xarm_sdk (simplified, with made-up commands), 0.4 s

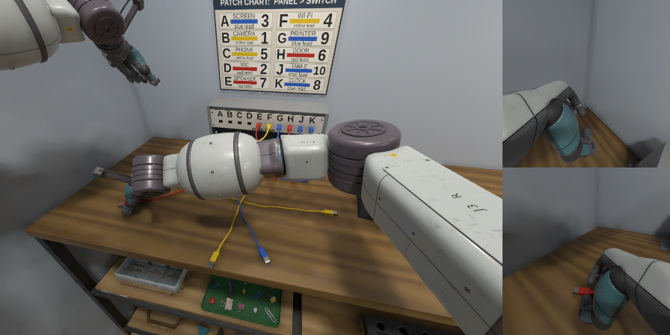R 764 333 4, -4 54 -84, 100 7 0, 14, tips 24 34 133, 26 83 136, 9 54 93. L 979 256 315, 43 -37 -83, -65 -76 0, 14, tips 24 -34 133, 26 -83 135, 8 -54 93. Base. Head -5 34. Camera 264 -7 457, 83 -7 -56, -9 -100 0
right.set_servo_cartesian([764.2, 333.0, 4.0, -179.8, -32.7, 94.1])
right.set_gripper_position(97)
right.move_thumb(24.0, 34.5, 133.1)
right.move_index(25.6, 82.5, 135.6)
right.move_middle(8.5, 54.5, 92.9)
left.set_servo_cartesian([978.9, 256.3, 315.0, 179.7, -34.3, -40.3])
left.set_gripper_position(101)
left.move_thumb(24.4, -33.8, 133.4)
left.move_index(25.6, -82.6, 135.5)
left.move_middle(8.3, -54.1, 93.0)
base.move(0.0, 0.0, 0.0)
head.move(-4.9, 33.9)

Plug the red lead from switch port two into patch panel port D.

right.set_servo_cartesian([764.5, 332.5, -2.4, -179.9, -32.8, 94.1])
right.set_gripper_position(92)
right.move_thumb(23.9, 35.1, 133.1)
right.move_index(25.2, 81.7, 135.4)
right.move_middle(8.3, 54.5, 93.3)
left.set_servo_cartesian([978.6, 256.0, 315.5, 179.7, -34.4, -40.3])
left.set_gripper_position(103)
left.move_thumb(24.4, -33.1, 133.4)
left.move_index(25.7, -82.4, 135.6)
left.move_middle(8.3, -54.1, 93.1)
base.move(0.0, -0.1, 0.0)
